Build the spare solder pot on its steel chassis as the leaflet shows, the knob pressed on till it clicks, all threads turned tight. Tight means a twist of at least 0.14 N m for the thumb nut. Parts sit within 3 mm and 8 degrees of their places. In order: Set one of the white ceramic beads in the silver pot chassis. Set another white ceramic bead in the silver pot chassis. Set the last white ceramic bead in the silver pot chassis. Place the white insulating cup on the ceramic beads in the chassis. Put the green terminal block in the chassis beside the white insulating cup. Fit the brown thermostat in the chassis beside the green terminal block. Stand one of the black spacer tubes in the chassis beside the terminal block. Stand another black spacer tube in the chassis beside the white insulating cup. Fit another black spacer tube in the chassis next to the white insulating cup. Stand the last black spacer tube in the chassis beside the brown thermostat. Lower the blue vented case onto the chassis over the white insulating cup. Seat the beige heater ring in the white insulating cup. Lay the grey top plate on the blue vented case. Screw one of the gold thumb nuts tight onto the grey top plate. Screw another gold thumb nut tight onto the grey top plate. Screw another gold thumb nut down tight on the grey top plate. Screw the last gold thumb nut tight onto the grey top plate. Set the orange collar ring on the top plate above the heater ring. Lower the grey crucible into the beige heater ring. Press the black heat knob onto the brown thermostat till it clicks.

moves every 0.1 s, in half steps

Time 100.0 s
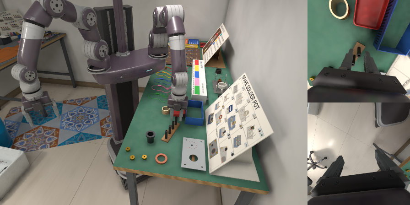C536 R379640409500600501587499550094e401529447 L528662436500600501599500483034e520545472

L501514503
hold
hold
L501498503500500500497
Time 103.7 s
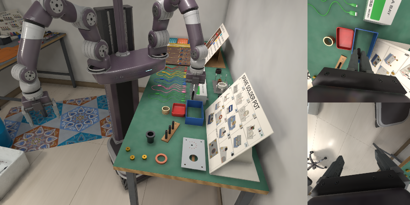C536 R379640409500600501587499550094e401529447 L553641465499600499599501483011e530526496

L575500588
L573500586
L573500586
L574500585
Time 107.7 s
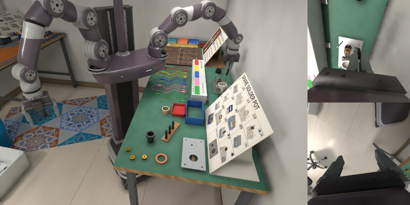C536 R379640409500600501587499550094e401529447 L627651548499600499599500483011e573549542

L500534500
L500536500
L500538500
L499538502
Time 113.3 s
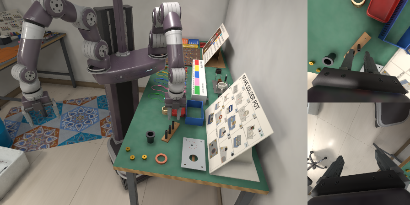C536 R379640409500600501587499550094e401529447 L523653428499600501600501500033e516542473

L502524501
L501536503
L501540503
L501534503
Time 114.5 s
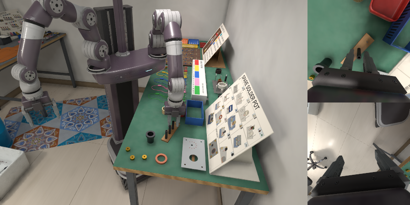C536 R379640409500600501587499550094e401529447 L523664428499600501600500500027e517549468

hold
L501498503500500500497
hold
L501498503500500500497
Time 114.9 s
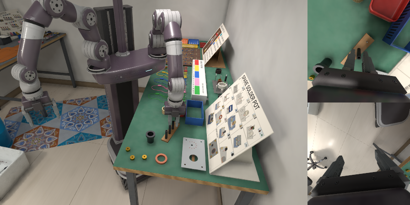C536 R379640409500600501587499550094e401529447 L523664428500600501600500500021e517549468

hold
L501498503500498500497
hold
L501500503500500500497
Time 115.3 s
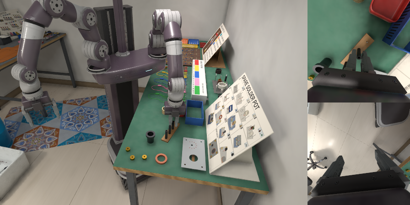C536 R379640409500600501587499550094e401529447 L523663428500600501600500501015e517549468

hold
L502498501498500499497
hold
L501498503500500500497
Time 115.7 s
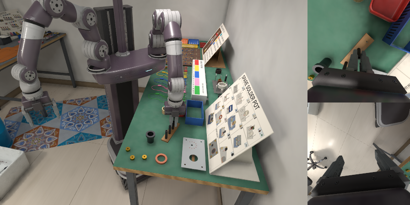C536 R379640409500600501587499550094e401529447 L523664428500600501600500501011e517549468

hold
hold
hold
L501500503500500500497
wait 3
L501482503
L501458503
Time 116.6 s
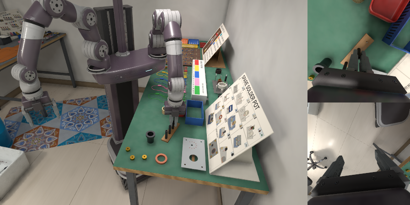C536 R379641409500600501587499550094e401529447 L523662428500600501600500501011e517548469

L499430502
L502414504
L520416520
L540428537
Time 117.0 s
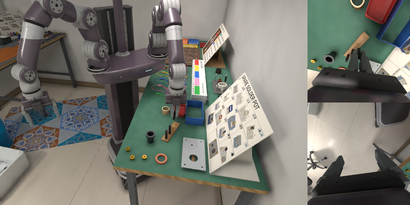C536 R378641409500600501587499550094e401529447 L525646430500600500600500501011e517537476

L560458555
L574484566
L578498571
L580500572
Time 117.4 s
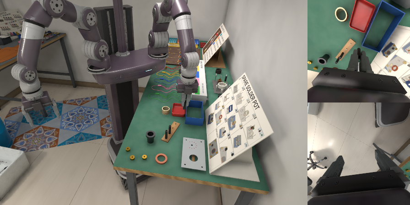C536 R379640409500600501587499550094e401529447 L539641442499600500600501501011e524531485

L578500571
L579500574
L579500574501502498500
L579498574
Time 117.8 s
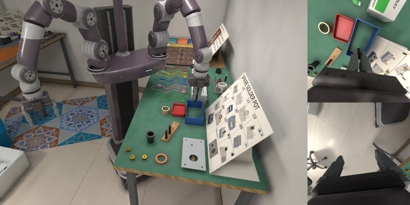C536 R379640409500600501587499550094e401529447 L556641457499600500600501500011e533529493

L581498575
L580500572
L580500572
L579500574
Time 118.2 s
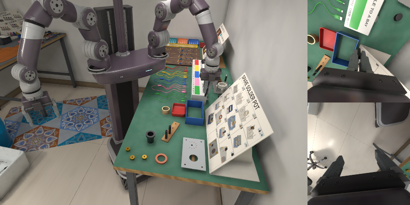C536 R379640409500600501587499550094e401529447 L573641472499600500600501500011e542529501

L579500574
L579500574
L582498573
L579500574
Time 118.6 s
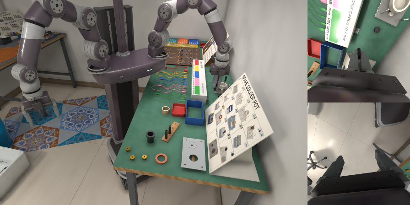C536 R379640409500600501587499550094e401529447 L590641487499600500600501500011e551531509

L579500574
L579498574
L580498572
L578500571
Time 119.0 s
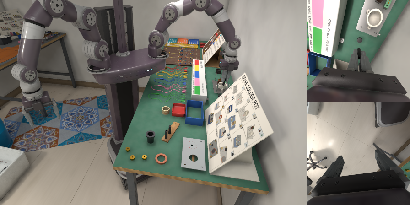C536 R379640409500600501587499550094e401529447 L607641501499600500600501500011e560535516

L573504568
L564508560
L543518541
L519526519
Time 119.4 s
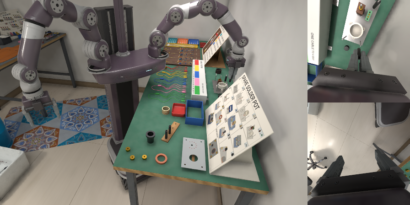C536 R379640409500600501587499550094e401529447 L620643513499600500600501500011e568541522

L506516506
hold
hold
hold
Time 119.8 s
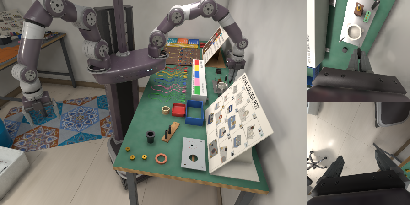C536 R379640409500600501587499550094e401529447 L621646514499600500600501500011e569543523

L499500502
hold
hold
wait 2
L499500502
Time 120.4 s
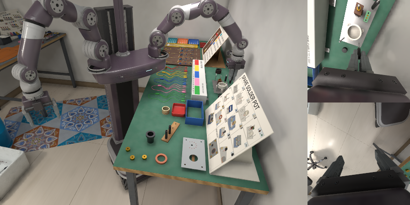C536 R379640409500600501587499550094e401529447 L621646514500600500600500500011e569543523

L499504502
L500508500
L500508500
L499508502
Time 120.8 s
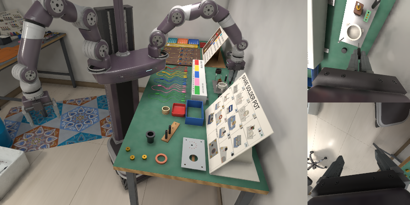C536 R379640409500600501587499550094e401529447 L621648514500600500600500500011e570544522

L499508502
hold
hold
hold
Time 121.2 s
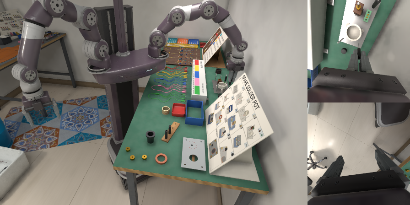C536 R379640409500600501587499550094e401529447 L621649514500600500600500500011e570545522

L497512501
L497526501
L499534502
L499536502
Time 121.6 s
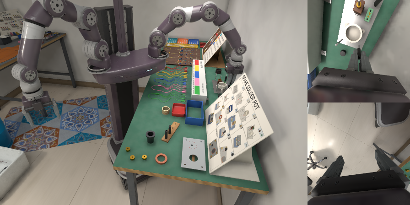C536 R379640409500600501587499550094e401529447 L621655514499600500600501500011e572548522

L499538502
L499538502
L500530500
L499522502
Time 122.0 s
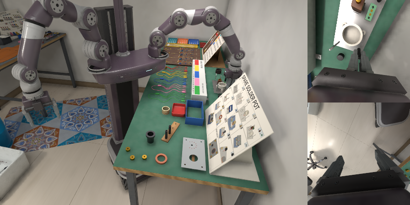C536 R379640409500600501587499550094e401529447 L621662514499600500600501500011e574553522

L499512502
L499504502498500499509
hold
hold
hold
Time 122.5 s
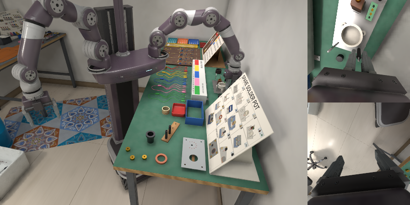C536 R379640409500600501587499550094e401529447 L621663514500600499600500500020e575555522

hold
hold
L497478501
L497456501
L492430495
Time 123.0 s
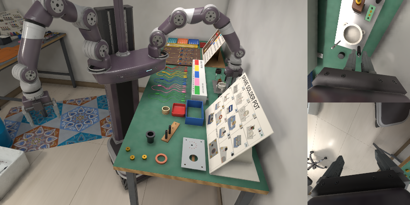C536 R379640409500600501587499550094e401529447 L621657514500600499600500500020e573551522

L481420485
L458440462500498500500
L436470440502496501503
L423488430501496503500
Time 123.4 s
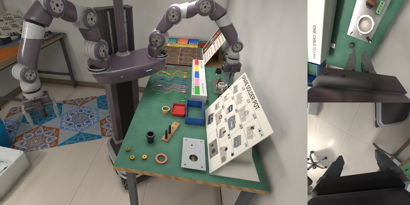C536 R379640409500600501587500550094e401529447 L611647504501600500600499502023e565540518

L420496428499496502500
L420500428
L420500428499496502500
L422498429499496502500
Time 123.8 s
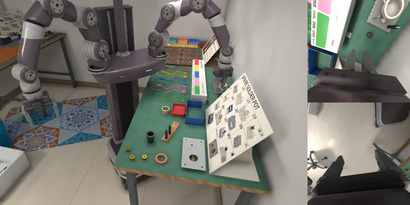C536 R379640409500600501587500550094e401529447 L593647488500600500600499505023e556535509

L420498428499496502503
L420500428499496502500
L420500428499496502500
L420500428
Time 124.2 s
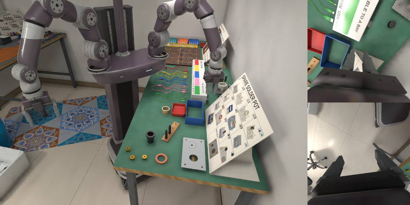C536 R379640409500600501587499550094e401529447 L576647473501600501600499508026e546533500

L421498426499496502500
L422498429
L420498428496496502503
L420500428496496502500
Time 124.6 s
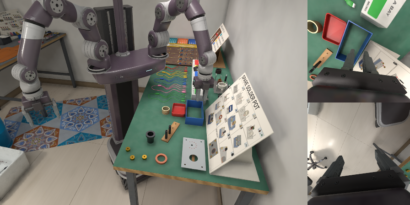C536 R379640409500600501587499550094e401529447 L559646457501600501599499511029e537532492

L420500428499496502503
L422500429499496502500
L422498429498496503500
L421498426498496503500
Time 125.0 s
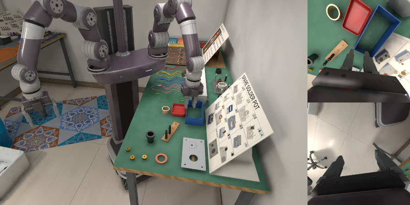C536 R379640409500600501587499550094e401529447 L542646442500600501599500514030e527534483

L420498428499496502503
L422500429499496502500
L423500430497496501500
L427508435
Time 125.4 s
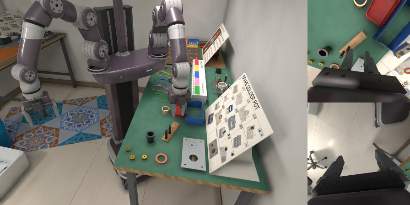C536 R379640409500600501587499550094e401529447 L526647426501600501599499517033e518539475

L437516443499498502500
L460526465
L485530486
L497520498
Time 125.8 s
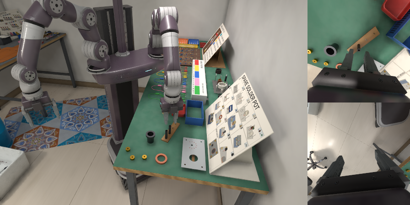C536 R379641409500600501587499550094e401529447 L518652420500600502598499518033e513545469

L500506500497500501500
hold
L501498503
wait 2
L502498504
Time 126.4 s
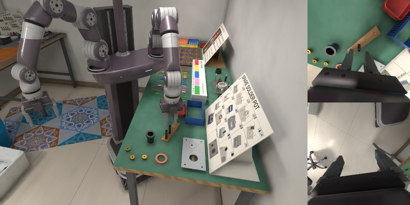C536 R379640409500600501587499550094e401529447 L518653420500600501598500518033e513546469

hold
L502498504
hold
hold
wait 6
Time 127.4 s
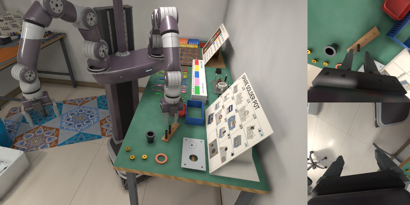C536 R379640409500600501587499550094e401529447 L519653420500600501598500518033e513546469

L501512503
L501526503
L501536503
L500538500
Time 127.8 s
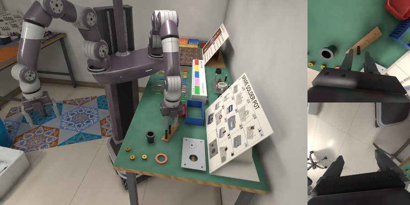C536 R379640409500600501587499550094e401529447 L519659420500600501598500518033e514549467

L501534503
L501524503
L501512503
hold
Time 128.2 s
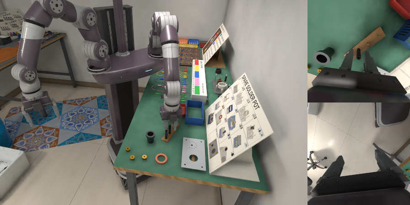C536 R379640409500600501587499550094e401529447 L519664420500600501598500518033e514553465

hold
L501498503500500500497
hold
L501498503499500502497
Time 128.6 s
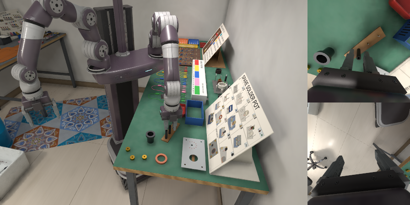C536 R379640409500600501587499550094e401529447 L519664420500600501598500518027e514553465

hold
L501498503500500500497
hold
L500498500500500500497
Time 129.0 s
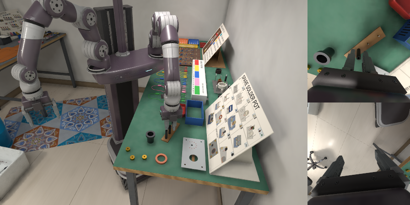C536 R379640409500600501587499550094e401529447 L519664420500600501598500518021e514553465

hold
L501498503500500500497
hold
L501498503498500499497
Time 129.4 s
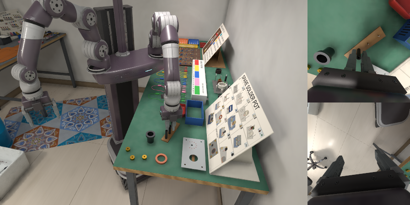C536 R379640409500600501587499550094e401529447 L519664420500600501598500518015e514553465

hold
L501500503500500500497
hold
L501498503500500500497
hold
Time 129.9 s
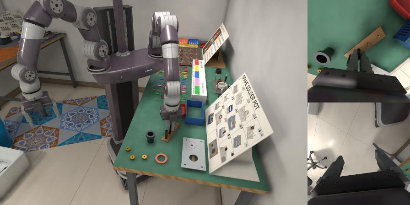C536 R379640409500600501587499550094e401529447 L519664420500600501598500518012e514553465

hold
hold
L502500501
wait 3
L501480503
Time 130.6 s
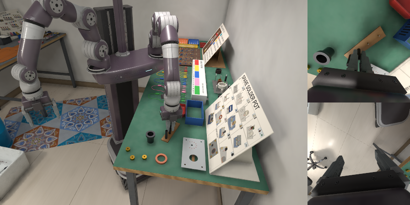C536 R379640409500600501587499550094e401529447 L519664420500600501598500518012e514553465

L501458503
L501432503
L503414507
L518414521500496500500
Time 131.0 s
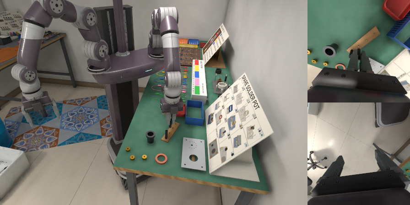C536 R379640409500600501587499550094e401529447 L519651420500600500598500518012e513544470

L534428540500494500500
L551458561502492501500
L563484576502488501500
L569498582502488501500
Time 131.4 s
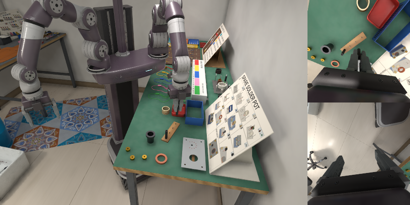C536 R379640409500600501587499550094e401529447 L529641432500600500597500524012e518534480

L569500582501488498500
L569500582501488498500
L569500582501488498500
L571500583503488499500
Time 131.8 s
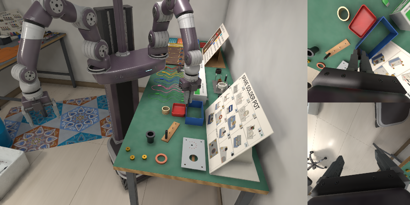C536 R379640409500600501587499550094e401529447 L544641448500600500595500532012e526529489

L571500583503486499500
L571500583501486498500
L569500582501488498500
L568500583501488498500
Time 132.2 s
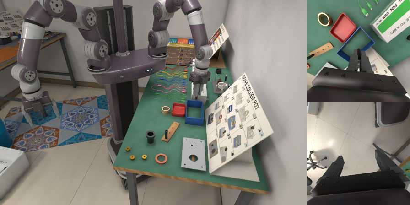C536 R379640409500600501587499550094e401529447 L559641465499600500591501541012e534527498

L570500584501488498500
L571500583503488499500
L571500583503488499500
L569500582501488498500
